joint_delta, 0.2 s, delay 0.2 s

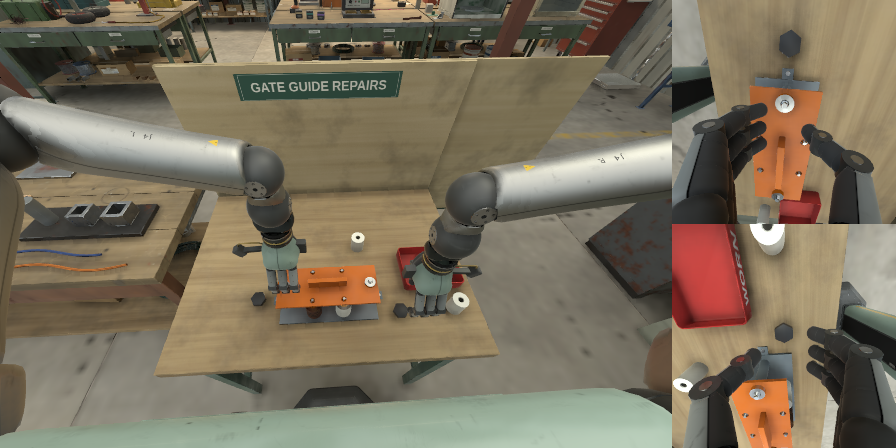R joints 109 47 -121 137 -69 -4 -4, 361 -213 970, 0 0 -100, -100 0 0, 54, tips 0 -36 145, 23 35 147, 0 36 146, -23 34 146. L joints 106 25 -113 118 -69 8 1, 421 95 985, -5 1 -100, 100 -1 -5, 40, tips 0 30 145, 23 -27 147, 0 -28 147, -23 -27 147. Torso joints 801. Base. Camera 132 -5 1523, 64 -4 -77, -6 -100 0

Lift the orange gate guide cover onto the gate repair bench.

R501499501501499502502499t500500500i500500500m500499500r500500500 L474358525397508536548499t500500500i500500500m500500500r500500499 T499 B500500500
